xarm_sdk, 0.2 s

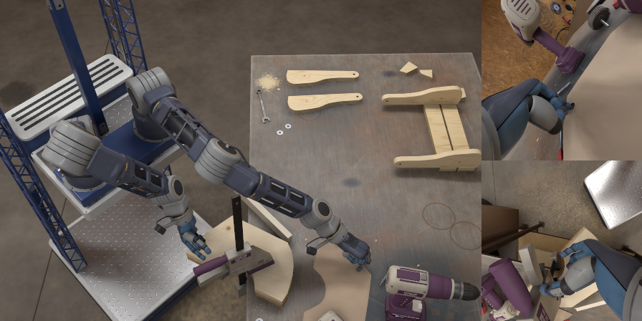R 650 -59 122, 92 7 -38, -38 -3 -93, 42, tips 13 2 104, 13 77 105, 5 37 62, -9 34 56. L 950 271 13, 32 8 -94, -91 -26 -33, 0, tips 17 -37 67, 15 -40 104, 5 -36 62, -8 -33 56. Camera 1280 -451 1460, -47 41 -79, 69 72 -4
right.set_servo_cartesian([649.5, -58.9, 122.2, -112.1, -0.2, -85.5])
right.set_gripper_position(443)
right.move_thumb(12.8, 2.1, 104.2)
right.move_index(12.9, 76.5, 105.0)
right.move_middle(5.0, 36.8, 62.4)
right.move_ring(-8.5, 33.7, 55.5)
left.set_servo_cartesian([950.1, 270.7, 12.7, -160.6, -0.5, -74.1])
left.set_gripper_position(0)
left.move_thumb(17.3, -37.2, 67.3)
left.move_index(14.6, -39.5, 104.4)
left.move_middle(4.9, -36.4, 62.4)
left.move_ring(-8.3, -33.5, 55.8)

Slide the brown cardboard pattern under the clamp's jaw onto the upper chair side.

right.set_servo_cartesian([649.4, -58.9, 122.8, -112.1, -0.2, -85.5])
right.set_gripper_position(441)
right.move_thumb(12.8, 2.2, 104.2)
right.move_index(13.0, 76.7, 105.0)
right.move_middle(5.0, 36.7, 61.7)
right.move_ring(-8.5, 33.7, 55.6)
left.set_servo_cartesian([938.6, 269.5, 2.9, -161.1, -0.2, -74.0])
left.move_thumb(17.3, -37.4, 67.2)
left.move_index(13.6, -41.6, 105.4)
left.move_middle(5.6, -36.2, 62.4)
left.move_ring(-8.4, -33.6, 56.0)
